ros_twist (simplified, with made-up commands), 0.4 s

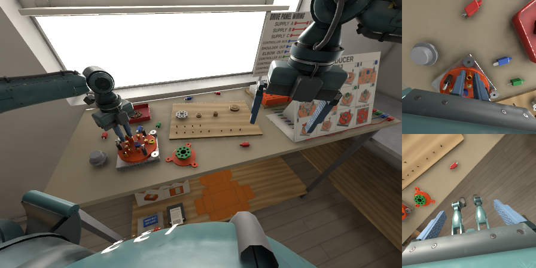R 408 -86 219, 0 0 -100, 0 -100 0, 110. L 411 390 54, 0 0 -100, 95 -31 0, 19. Base. Camera 109 22 425, 71 19 -68, 26 -97 0

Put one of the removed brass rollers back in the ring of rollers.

right_twist: {linear: {x: 0.000, y: 0.000, z: 0.000}, angular: {x: 0.00, y: 0.00, z: 0.00}}
right_gripper: {position: 0.110}
left_twist: {linear: {x: 0.000, y: 0.000, z: -0.001}, angular: {x: -0.02, y: 0.00, z: 0.00}}
left_gripper: {position: 0.009}
cmd_vel: {linear: {x: 0.000, y: 0.000}, angular: {z: 0.000}}
